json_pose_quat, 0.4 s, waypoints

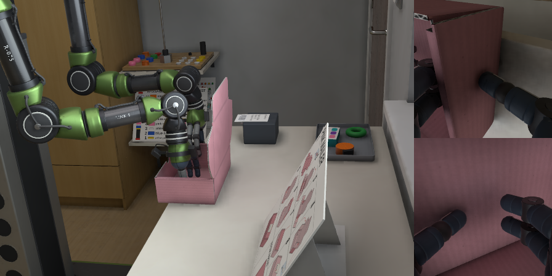R 461 -21 749, 11 40 -91, -1 92 40, 32, tips 0 -24 145, 12 25 147, -12 24 147. L 442 143 759, 12 -57 -82, 8 82 -56, 14, tips 0 5 141, 12 -28 147, -12 -26 147. Base. Camera 831 -1297 1390, -22 90 -36, 97 21 -8
{"right": {"position": [0.461, -0.021, 0.749], "rotation": [0.053, 0.004, 0.977, 0.205], "gripper": 0.032, "thumb": [0.000, -0.024, 0.145], "index": [0.012, 0.025, 0.147], "middle": [-0.012, 0.024, 0.147]}, "left": {"position": [0.442, 0.143, 0.759], "rotation": [0.068, 0.023, 0.953, -0.296], "gripper": 0.014, "thumb": [0.000, 0.005, 0.141], "index": [0.012, -0.028, 0.147], "middle": [-0.012, -0.026, 0.147]}, "base": [0.000, 0.000, 0.000]}

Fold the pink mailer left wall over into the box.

{"right": {"position": [0.461, -0.021, 0.747], "rotation": [0.051, 0.002, 0.977, 0.206], "gripper": 0.036, "thumb": [0.000, -0.028, 0.146]}, "left": {"position": [0.443, 0.139, 0.753], "rotation": [0.079, 0.015, 0.984, -0.161], "gripper": 0.001, "thumb": [0.000, -0.008, 0.136], "index": [0.012, -0.010, 0.141], "middle": [-0.012, -0.006, 0.140]}}
